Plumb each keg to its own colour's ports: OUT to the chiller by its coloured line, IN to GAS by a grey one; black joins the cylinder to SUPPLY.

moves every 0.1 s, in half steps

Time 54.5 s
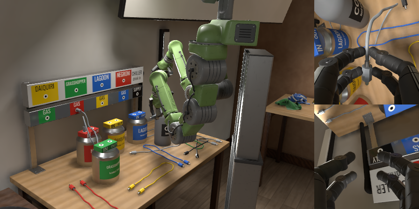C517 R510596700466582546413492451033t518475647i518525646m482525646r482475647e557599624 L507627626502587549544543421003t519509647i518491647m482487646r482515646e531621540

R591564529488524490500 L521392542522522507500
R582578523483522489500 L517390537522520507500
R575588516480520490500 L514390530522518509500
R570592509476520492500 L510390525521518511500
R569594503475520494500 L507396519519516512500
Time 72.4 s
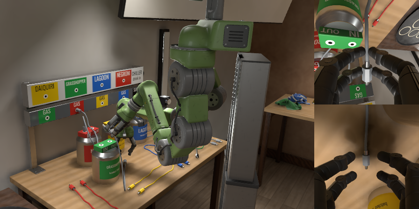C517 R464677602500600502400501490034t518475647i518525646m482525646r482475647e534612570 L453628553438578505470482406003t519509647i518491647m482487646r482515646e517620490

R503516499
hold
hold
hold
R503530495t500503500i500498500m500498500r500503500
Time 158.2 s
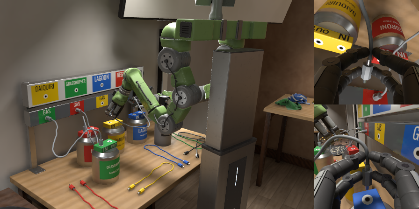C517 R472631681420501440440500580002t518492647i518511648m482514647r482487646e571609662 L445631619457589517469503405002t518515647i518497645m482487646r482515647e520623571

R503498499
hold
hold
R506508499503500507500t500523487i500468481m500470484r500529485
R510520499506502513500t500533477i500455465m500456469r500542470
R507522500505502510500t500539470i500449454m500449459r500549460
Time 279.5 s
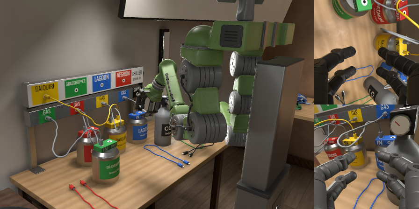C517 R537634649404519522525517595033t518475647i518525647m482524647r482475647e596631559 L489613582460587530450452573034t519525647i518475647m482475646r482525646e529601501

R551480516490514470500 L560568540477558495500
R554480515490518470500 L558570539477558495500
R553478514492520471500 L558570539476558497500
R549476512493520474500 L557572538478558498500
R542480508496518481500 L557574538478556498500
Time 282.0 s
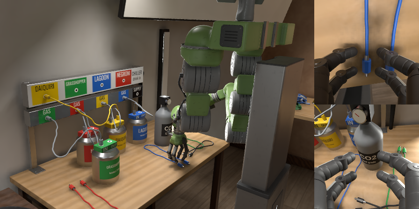C517 R556628656423551538551513585033t518475647i518525647m482524647r482475647e597629562 L535687606501600499578500563026t519521646i518480646m482479645r482520645e535605532

L501530498t500495499i500507498m500506499r500494499
L499522497t500502501i500497501m500498501r500503501
L499510497i500497501r500502501
Lm500497501
hold
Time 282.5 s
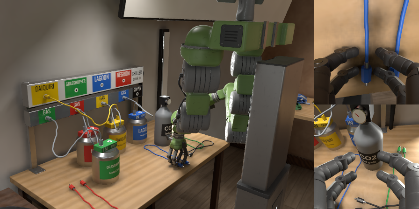C517 R556628656423551538551514585033t518475647i518525647m482524647r482475647e596629562 L535692606501600500578500563025t518521646i518480646m482480646r482520646e535606533

Lt500498501i500501501m500502501r500498501
Lt500496500i500503500m500504500r500496500
Lt500495500i500504500m500505500r500495500
Lt500495500i500505500m500505500r500494500
Lt500495500m500505500r500495500
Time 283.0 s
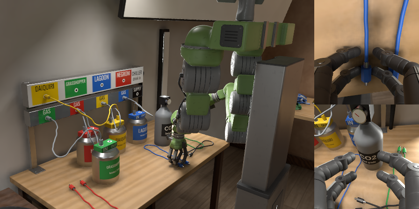C517 R556628656423551538551514585033t518475647i518525647m482524647r482475647e596629562 L535692606501600500578500563016t518516647i518484646m482484647r482516647e535606533

Lt500495500i500504500m500505500r500495500
Lt500495500i500505500m500500499r500500499
Lt500495500m500500499r500500499
Lt500495500i500505500
Lt500495500i500505500
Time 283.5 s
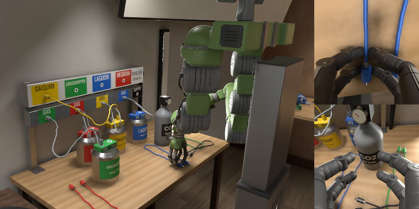C517 R556628656423551538551514585033t518475647i518525647m482524647r482475647e597629562 L535692606501600500578500563005t518509647i518489647m482484646r482516647e535606533

Lt500495500i500505500
Lt500494499i500506499
Lt500492499i500507499
Lt500494497i500507497m500503499r500496499
Lt500488494i500516493m500513495r500487495
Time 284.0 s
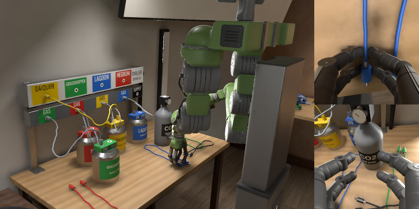C517 R556628656423551538551514585033t518475647i518525647m482524647r482475647e597629562 L535692607500600500578500563004t518508648i518489648m482484646r482515646e535606533

Lt500482490i500525487m500521491r500479491
Lt500480490i500528486m500523490r500477490
hold
Lr500478490
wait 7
R495506492496498495500 L500490496
R488518485490496489500 L499474497
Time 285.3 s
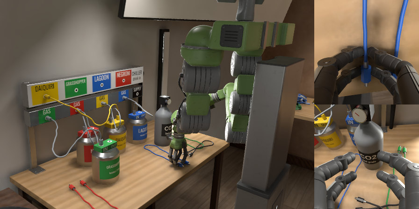C517 R556628655424552537551514585033t518475647i518525647m482524647r482475647e596629563 L535692606500600500578500563003t518507648i518489648m482485646r482513646e535606532

R477534473482494479500 L499444502
R471546460474492470500 L498422499
R472554447469492459500e496498510 L490402496498502496500e493466496
R474558439466496453500e488498516 L476394492496502488500e481456500
R478556434465504450500 L448406489495506473500
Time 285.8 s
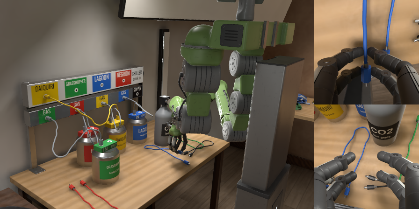C517 R550642644442580518552519584033t518475647i518525647m482524647r482475647e595628565 L533670606504600499578497562003t518507648i518489648m482485646r482513646e533600530

R480552431468510449500 L420432488496512462500
R475550427471516451500 L399458496502522463500
R467550428476520452500 L390478506509532475500
R463552427480520452500 L394490507514538492500
R464556430487520457500 L406490503516540505500
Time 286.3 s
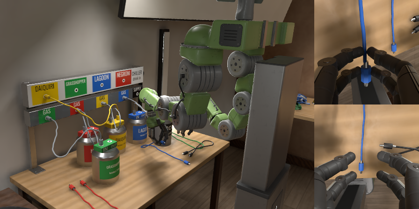C517 R543657625486599501570509571033t518475647i518525647m482524647r482475647e591625565 L508660606528596499587475542003t518507648i518489648m482485646r482513646e516592534

R476566447493514470500 L432486495512532510500
R489570472498508485500 L459480491510522511500
R497558489 L482486491506512509500
R500536496502500501500 L494494494
R501516498 L499496497
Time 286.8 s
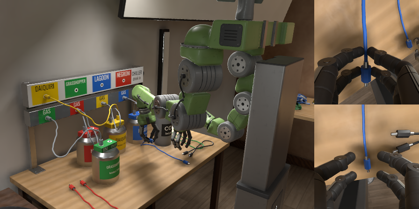C517 R540672618501600499576500565033t518475647i518525647m482524647r482475647e591627563 L497657605521598501595479524003t518507648i518489648m482485646r482513646e513590533

L499498497
R498498499500500500500
R499498497
hold
hold
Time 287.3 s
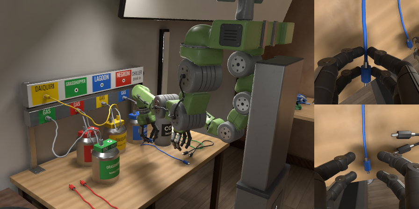C517 R540673618501600499576500566033t518475647i518525647m482524647r482475647e591627563 L497657605521598501595479524003t518507648i518489648m482485646r482513646e513590533

hold
R502498497
L502498497
hold
hold
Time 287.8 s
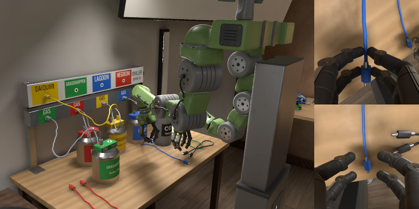C517 R540673618501600499576500566033t518475647i518525647m482524647r482475647e591627563 L497657605521598501595479524003t518507648i518489648m482485646r482513646e513590533

hold
R509518486500492500500t500501500i500499500m500498500r500501500
R517540477500486500500t500505499i500492498m500491498r500507499
R517558477502486501500t500502500i500497500m500497500r500502500
R510562485502490501500t500503499i500495499m500495498r500505499
